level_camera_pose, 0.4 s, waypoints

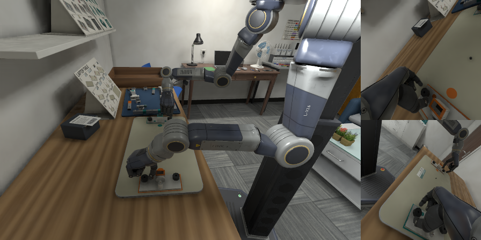R -33 455 809, 0 100 0, 10 0 -100, 18, tips 14 24 124, 15 70 126, 7 43 73, -10 40 65, -22 40 57. L -100 452 390, 0 100 1, 95 0 -31, 18, tips 15 -24 124, 15 -70 125, 6 -43 74, -9 -40 65, -21 -39 59. Base. Camera 1298, 3 51 86, 100 -5 0
R492614452500600500510500400018t500500500i500500500m500500500r500500500l500500500 L475613347500600501595500469018t500500500i500500500m500500500r500500500l500500500 B500500500

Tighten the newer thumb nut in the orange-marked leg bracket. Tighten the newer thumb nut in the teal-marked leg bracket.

R492615452500600500556500417018m499500501r500500501l501500502 L475615348501600501596499529018i500501500r500500501
